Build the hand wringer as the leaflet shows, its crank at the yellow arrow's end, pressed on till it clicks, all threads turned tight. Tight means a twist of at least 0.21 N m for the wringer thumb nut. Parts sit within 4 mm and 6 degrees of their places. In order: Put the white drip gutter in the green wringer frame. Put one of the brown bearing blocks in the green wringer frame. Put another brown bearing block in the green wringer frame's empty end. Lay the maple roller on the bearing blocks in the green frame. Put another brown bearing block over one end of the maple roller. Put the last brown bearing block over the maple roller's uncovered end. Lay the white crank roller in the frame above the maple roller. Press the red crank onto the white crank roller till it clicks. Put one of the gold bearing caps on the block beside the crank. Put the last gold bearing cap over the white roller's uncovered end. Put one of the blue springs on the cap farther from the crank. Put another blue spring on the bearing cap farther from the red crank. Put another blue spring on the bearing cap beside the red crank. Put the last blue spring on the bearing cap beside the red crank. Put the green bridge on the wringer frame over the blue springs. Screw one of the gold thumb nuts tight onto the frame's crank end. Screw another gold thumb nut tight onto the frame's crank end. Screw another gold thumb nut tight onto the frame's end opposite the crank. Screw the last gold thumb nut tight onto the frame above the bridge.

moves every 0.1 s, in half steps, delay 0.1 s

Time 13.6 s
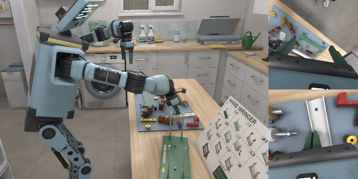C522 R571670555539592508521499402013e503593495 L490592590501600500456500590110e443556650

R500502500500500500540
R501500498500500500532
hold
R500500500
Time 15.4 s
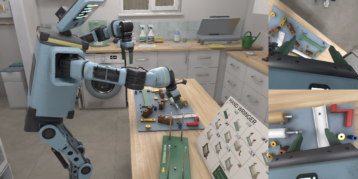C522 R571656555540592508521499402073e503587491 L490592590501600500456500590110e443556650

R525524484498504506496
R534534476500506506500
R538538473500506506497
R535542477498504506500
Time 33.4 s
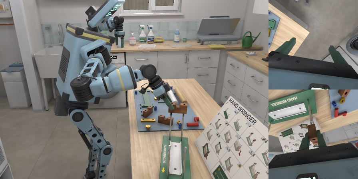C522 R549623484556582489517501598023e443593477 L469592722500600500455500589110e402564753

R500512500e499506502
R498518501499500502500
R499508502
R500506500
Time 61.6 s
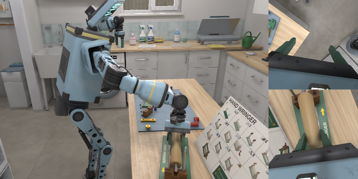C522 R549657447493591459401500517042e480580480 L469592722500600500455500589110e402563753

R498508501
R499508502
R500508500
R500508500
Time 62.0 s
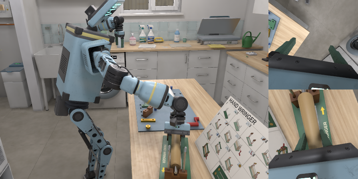C522 R548660447493591459401500517042e481580480 L469592722500600500455500589110e402563753

R498508499
R499508502
R499508502
hold
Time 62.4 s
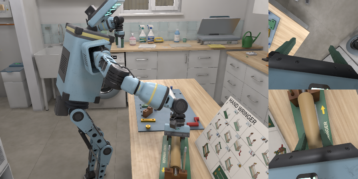C522 R548662447493591459401500517042e482580480 L469592722500600500455500589110e402563753

R500500500
hold
hold
R500502500500500500513
hold
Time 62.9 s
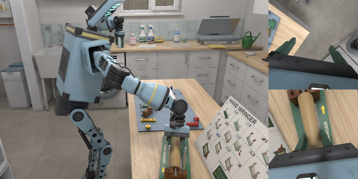C522 R548663447493591459401500517043e483580480 L469592722500600500455500589110e402563753

hold
hold
R500498500
R500486500
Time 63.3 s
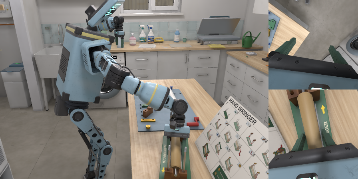C522 R548663447493591459401500517055e483580480 L469592722500600500455500589110e402563753

R500468500
R499446502
R499428502e474504491
R500424516502500499500e471504492
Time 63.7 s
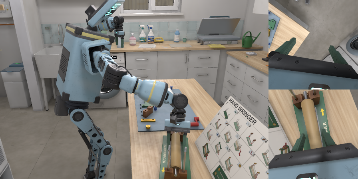C522 R548654447493591459401500517055e480580479 L469592722500600500455500589110e402563753

R502426538506498500497e477502494
R502428567511496499500e483502495
R504430590517496498500e488500497
R501434602518496501500e498504499
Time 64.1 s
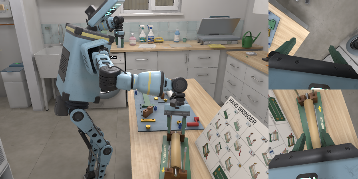C522 R549638458495593464401500515052e475581478 L469592722500600500455500589110e402563753

R504432607519496499500
R504442613519494499500
R505452619521494499497
R505466628523494500500
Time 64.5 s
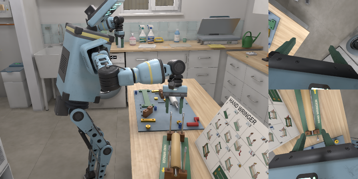C522 R549625481497597477401500511052e475581478 L469592722500600500455500589110e402563753

R504482630523494500500e529500508
R503500632523494500500
R503516632525494501500
R504526630525494501500
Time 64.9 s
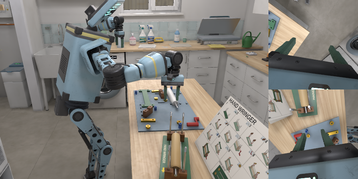C522 R550622508499600493400499507049e480580480 L469592722500600500455500589110e402563753

R504532630524494502496
R502536629522496502500
R503538627523496500500
R503538627525494501500
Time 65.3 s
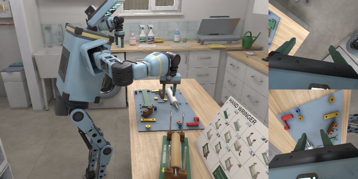C522 R551629535498600509400498502045e489578483 L469592722500600500455500589110e402563753

R503536627525494501500
R503536627523494500500
R503536627522496502496
R502536629522496502500e565490549
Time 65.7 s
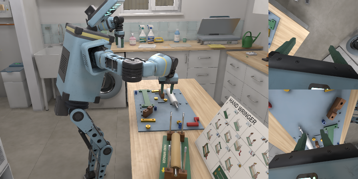C522 R551636562497597525400498497045e500576489 L469592722500600500455500589110e402563753

R503536627523494500497
R505534626523494498500
R503538625523496500500
R503534625523496500500
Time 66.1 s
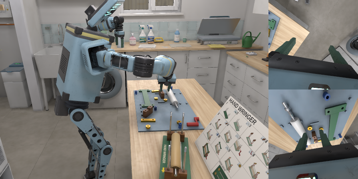C522 R552644589496592540400498492040e514575501 L469592722500600500455500589110e402563753

R502534623523496500500
R501532610520496501500e546518568
R501530594516496500500e537516562
R503530565513498499500
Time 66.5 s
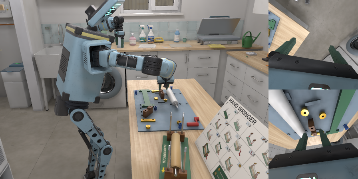C522 R552651613493585552401499488040e525578515 L469592722500600500455500589110e402563753

R501534534
R501526511
R499512502502500501500
hold
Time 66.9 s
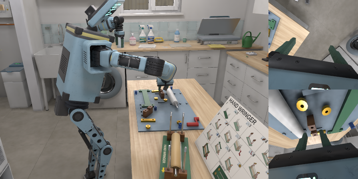C522 R552656620493583556401500488040e528582522 L469592722500600500455500589110e402563753

hold
R500516500
R500530500
R500536500
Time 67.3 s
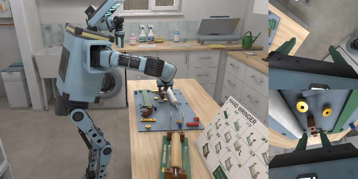C522 R552658620493582556401500488040e528583523 L469592722500600500455500589110e402563753

R500532500
R500530500
R500526500501500498500
R500516500
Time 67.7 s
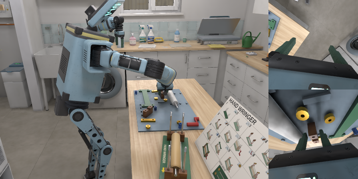C522 R552665620493582556401500487040e529586524 L469592722500600500455500589110e402563753

hold
hold
R500500500500500500460
hold
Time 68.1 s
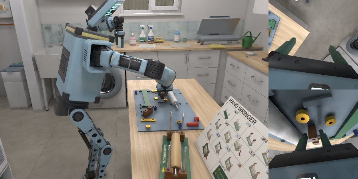C522 R552666620493582557401500488040e529587525 L469592722500600500455500589110e402563753

hold
hold
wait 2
R500482494500502500500
R498466483500504500500
